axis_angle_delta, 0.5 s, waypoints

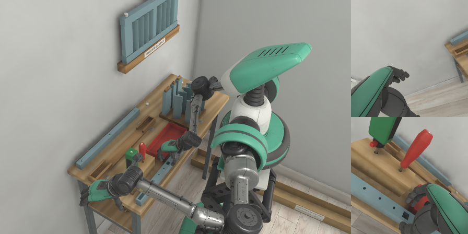R 326 35 62, 0 1 -100, 98 -20 0, 42, tips 15 18 124, 24 75 125, 6 75 125, -10 40 66, -21 39 59. L 399 482 320, 1 -1 -100, -100 -1 -1, 96, tips 15 12 123, 21 -106 124, 4 -106 125, -13 -107 122, -28 -104 102. Base. Camera 30 1022 1291, 20 -71 -68, -95 -32 6

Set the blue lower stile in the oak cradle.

right position: 0.1 -0.4 -4.1; rotation: -0.50 -0.63 -0.59 0.9; gripper: 4.2; thumb: 0.0 0.0 0.0; index: 0.0 -0.1 0.0; middle: 0.0 0.0 0.0; ring: 0.0 0.0 0.0; little: 0.1 0.0 0.0
left position: 0.0 0.0 0.0
